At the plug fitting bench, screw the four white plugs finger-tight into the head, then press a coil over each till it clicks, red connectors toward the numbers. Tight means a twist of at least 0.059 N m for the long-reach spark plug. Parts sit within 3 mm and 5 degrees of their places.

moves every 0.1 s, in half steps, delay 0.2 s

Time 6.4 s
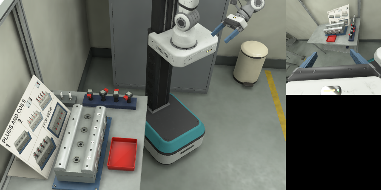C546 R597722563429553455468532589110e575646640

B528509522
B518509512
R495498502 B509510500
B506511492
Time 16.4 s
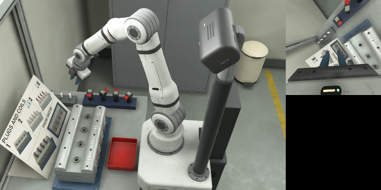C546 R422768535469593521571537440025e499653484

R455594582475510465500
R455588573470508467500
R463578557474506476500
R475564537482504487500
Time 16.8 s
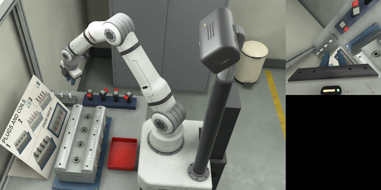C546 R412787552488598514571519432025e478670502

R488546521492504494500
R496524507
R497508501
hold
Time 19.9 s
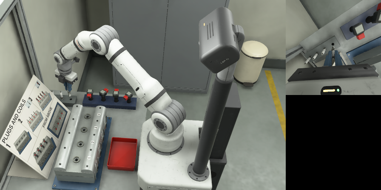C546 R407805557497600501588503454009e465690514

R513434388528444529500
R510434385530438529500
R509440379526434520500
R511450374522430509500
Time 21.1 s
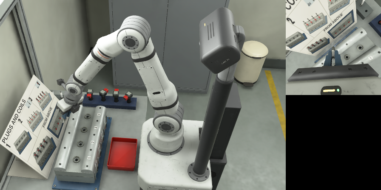C546 R419779485470595506558513580009e495653471

R544502376500446464500
R540504388499456470500
R532508413499470479500
R522510437499480488500
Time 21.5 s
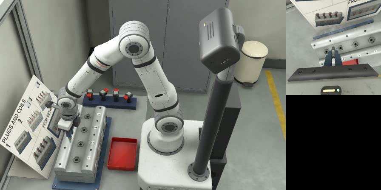C546 R428780459493600500522501598009e496652462

R510508467
R503504486499496497500
hold
hold
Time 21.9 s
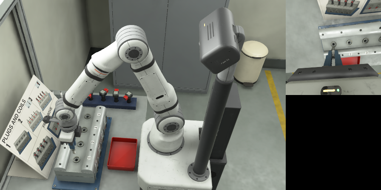C546 R432781448500600500510500600009e494653457

R500500500
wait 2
R501520503
R503538504
R503552504499498502500
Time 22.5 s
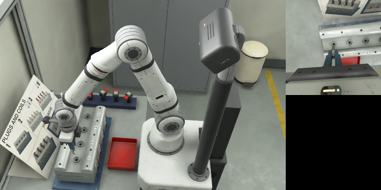C546 R432781448501600500509500600009e493653457

R500550500501498503500
R502544501
R500534500
R500526500
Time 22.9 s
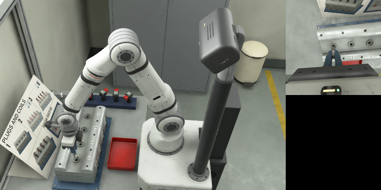C546 R433790449500600500509500600009e487656456

R500526500
R500526500
R500524500
R500514500
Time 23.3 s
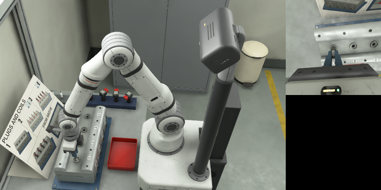C546 R433797449500600500509500600009e482659455

hold
hold
R498504499500546500500
R498506499500592500500
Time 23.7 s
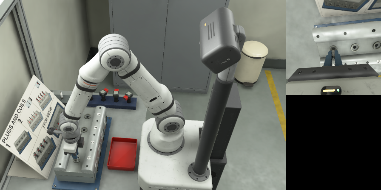C546 R433799449500600500509500600009e479660455

R497506501500618500500
R497506501497620501500
R497506501499620502500
R497506501500620500500
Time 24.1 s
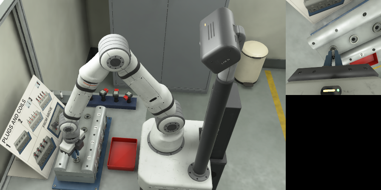C546 R433799449500600500555500583009e479660455

R497506501498622499500
R497506501499622502500
R499506502499620502500
R499506502499620502500
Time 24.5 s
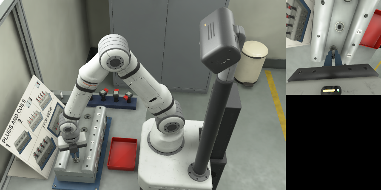C546 R433799448500600501599500515009e479660455

R499506502499622502500
R500506500499622502500
R500506500499620502500
R500506500499620502500
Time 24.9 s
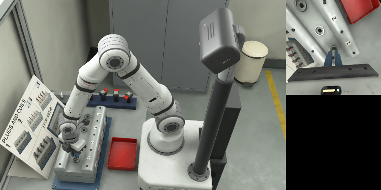C546 R433799449500600501578500437009e479661455

R500506500499620502500
R500506500499622502500
R500506500499622502500
R500506500499620502500
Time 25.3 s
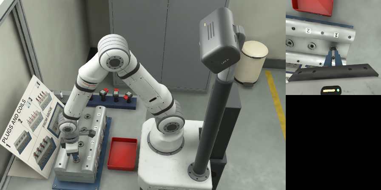C546 R433799449500600500506500400009e479661455

R500506500500620500500
R500506500500622500500
R500506500499622502500
R498506499499620502500
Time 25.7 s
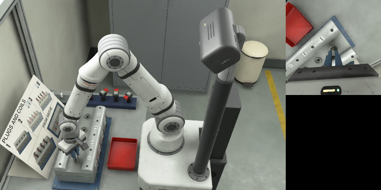C546 R433800449500600500430500428009e479661455

R498506499500620500500
R498506499499620502500
R498506499499622502500
R498506499499622502500
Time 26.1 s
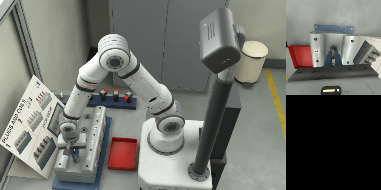C546 R433800449500600500400500504009e479661455

R498506499499620502500
R498506499499612502514
R500504500499574502508
R503500499499524502500
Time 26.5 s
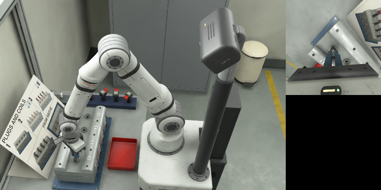C546 R433800449500600500435500576009e479661455

R503496499500460500500
R503496499500410500500
R500500500500386500500
R499500502500380500500
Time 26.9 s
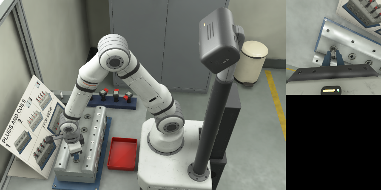C546 R433800449500600500453500588017e479660455

R500500500500380500500
R500500500500380500500
R500500500500382500500
R502500501502382501500
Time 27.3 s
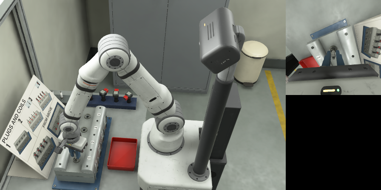C546 R433800449500600500404500527017e479660455

R500500500502380501500
R500500500501380498500
R500500500501380498500
R500500500500382500500
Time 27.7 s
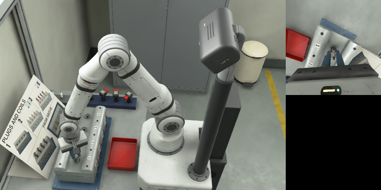C546 R433800449500600500415500447017e479660455

R500500500500382500500
R500500500500380500500
R500500500502380501500
R500500500502380501500
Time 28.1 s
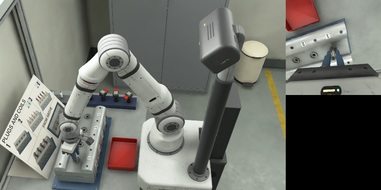C546 R433800449500600500482500402017e479661455

R502498501500382500500
R500500500501380498500
R500500500500380500500
R500500500502380501500
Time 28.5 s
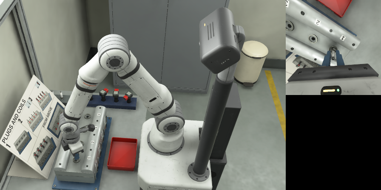C546 R433800449500600500561500420017e479660455

R500498500502382501500
R500500500500382500500
R500500500500380500500
R500500500500380500500
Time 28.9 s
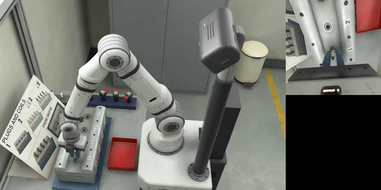C546 R433800449500600500600500491017e479660455

R500498500502380501500
R500500500500388500483
R500500500500426500500
R500500500500468500500
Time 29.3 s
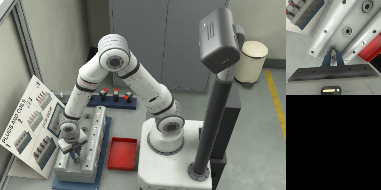C546 R433800449500600500573500568017e479660455

hold
hold
hold
hold
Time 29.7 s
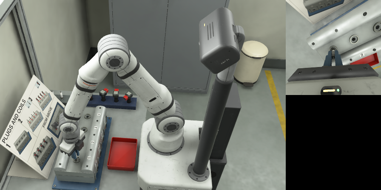C546 R433800449500600500547500588009e479660455

hold
R502500501500546500500
R502500501500594500500
R502500501500618500500
R502500501500620500500
R502500501500620500500
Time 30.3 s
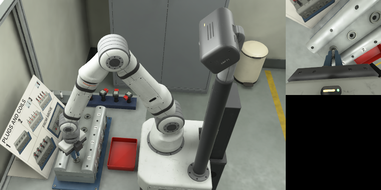C546 R433800449500600500571500570009e479660455

R502500501499620502500
R502500501499618502500
R502500501499618502500
R502500501499620502500
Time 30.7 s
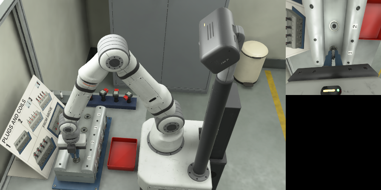C546 R433800449500600500600500494009e479661455

R502500501499620502500
R502500501499620502500
R502500501500620500500
R502500501500620500500
